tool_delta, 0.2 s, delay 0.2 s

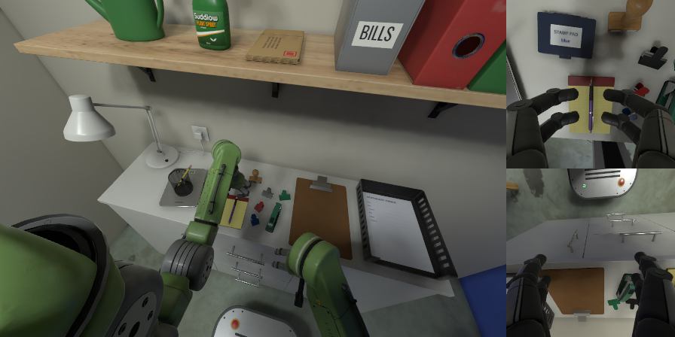R 140 622 166, 11 97 21, -95 4 30, 126, tips 18 -74 147, 18 74 147, -18 74 147, -18 -74 147. L -77 653 454, 2 99 13, 98 0 -20, 32, tips 19 24 131, 18 -24 131, -18 -24 131, -18 24 130. Camera 731, 0 74 67, 100 0 0

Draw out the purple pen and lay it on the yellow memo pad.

R500500500 L484499479500510500501t500501500i500499500m500500500r500500500
